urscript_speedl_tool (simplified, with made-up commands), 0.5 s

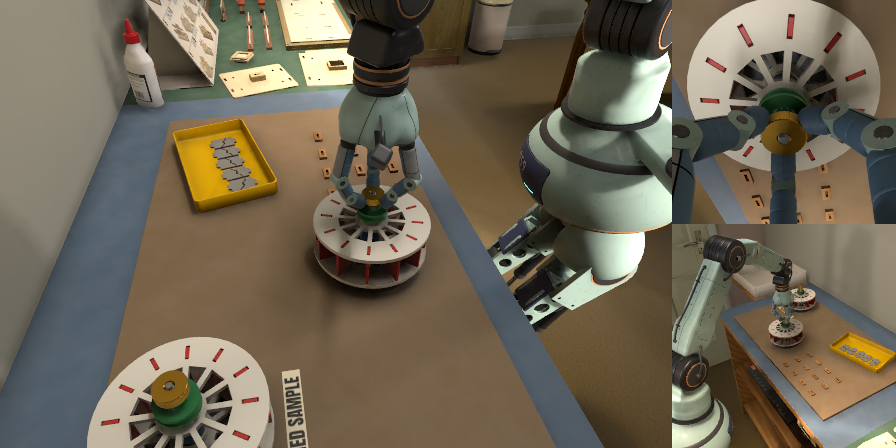R 48 356 463, 0 100 1, -85 0 53, 23, tips 0 -19 145, 17 10 145, -17 9 146. Base. Camera 487, 0 66 75, 100 0 0

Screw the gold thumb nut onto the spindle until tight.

speedl(in_tool([-0.001, 0.000, 0.002, 0.00, 0.00, 0.66]), a=5)
rq_move(241)
set_thumb([0.000, 0.000, 0.000])
set_index([0.000, 0.000, 0.000])
set_middle([0.000, 0.000, 0.000])
set_base([0.000, 0.000, 0.000])
